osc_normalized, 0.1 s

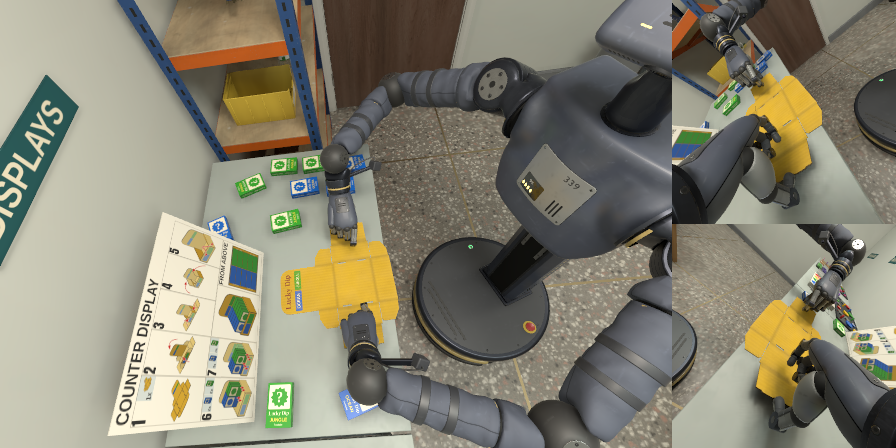R 463 -214 24, 2 6 -100, 29 96 7, 33, tips 15 14 108, 16 79 109, 6 43 75, -10 40 66, -21 39 60. L 541 50 23, -2 -6 -100, 28 96 -6, 32, tips 15 -14 108, 16 -79 109, 6 -43 75, -10 -40 66, -21 -39 59. Base. Camera 590 194 829, -11 -49 -87, -91 39 -11

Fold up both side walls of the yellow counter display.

[-0.003, 0.023, 0.028, 0.000, 0.000, 0.000, 0.40, 0.000, 0.000, 0.000, 0.000, 0.000, 0.000, 0.000, 0.000, 0.000, 0.000, 0.000, 0.000, 0.000, 0.000, 0.000, -0.005, -0.027, 0.030, 0.007, -0.005, -0.024, 0.41, 0.000, 0.000, 0.000, 0.000, 0.000, 0.000, 0.000, 0.000, 0.000, 0.000, 0.000, 0.000, 0.000, 0.000, 0.000, 0.000, 0.000, 0.000]
